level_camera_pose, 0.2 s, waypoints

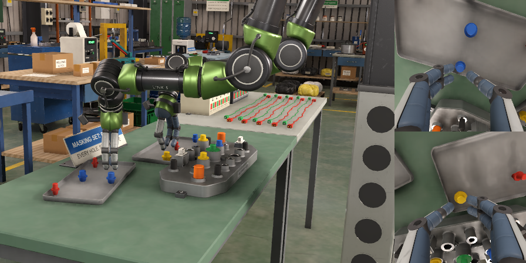R -82 369 1474, 3 100 5, 44 -6 90, 23, tips 0 -20 145, 12 20 146, -12 20 146. L -215 368 1250, 1 100 -7, -6 7 100, 22, tips 0 20 145, 12 -19 147, -12 -19 147. Base. Camera 430, 1 22 98, 100 -3 0
R480592619503600505544494590023t500500500i500500500m500500500 L446592563501600493494507600022t500500500i500500500m500500500 B500500500

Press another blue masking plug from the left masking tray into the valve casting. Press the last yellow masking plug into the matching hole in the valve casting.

R479593619503600505544494590023m500499500 L446593562500600493494507600022t500501500m500501499
